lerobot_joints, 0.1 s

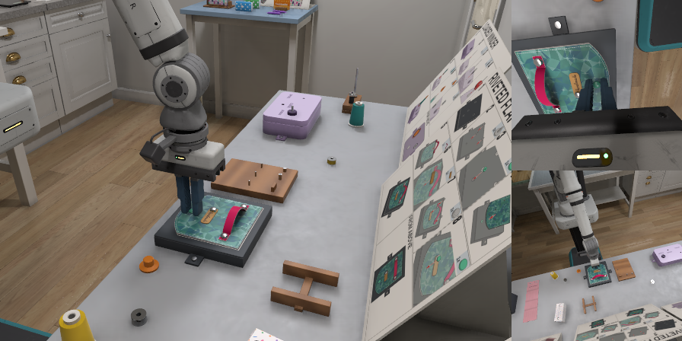R joints -9 45 110 1 25 -79, 555 82 39, 1 1 -100, -100 5 -1, 11. Torso joints 612. Camera 845 -495 472, -25 83 -49, 95 30 2
{"j1.pos": -9.2, "j2.pos": 44.5, "j3.pos": 110.3, "j4.pos": 1.0, "j5.pos": 24.7, "j6.pos": -78.8, "grip.pos": 10, "t1.pos": 612.0}

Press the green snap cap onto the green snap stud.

{"j1.pos": -9.2, "j2.pos": 44.7, "j3.pos": 110.2, "j4.pos": 1.0, "j5.pos": 24.6, "j6.pos": -78.8, "grip.pos": 24, "t1.pos": 612.0}
